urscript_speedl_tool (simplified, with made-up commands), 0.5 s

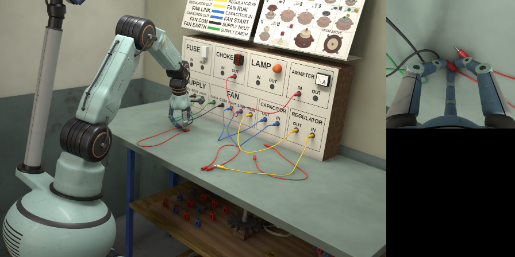R -5 612 1750, 12 98 16, -64 20 -74, 20, tips 0 -18 146, 16 10 147, -15 8 146. Base. Camera 630, 2 34 94, 100 -7 0

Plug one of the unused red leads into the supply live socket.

speedl(in_tool([0.001, -0.002, 0.004, 0.00, 0.00, 0.00]), a=5)
rq_move(217)
set_thumb([0.000, 0.000, 0.000])
set_index([0.000, 0.000, 0.000])
set_middle([0.000, 0.000, 0.000])
set_base([0.000, 0.000, 0.000])
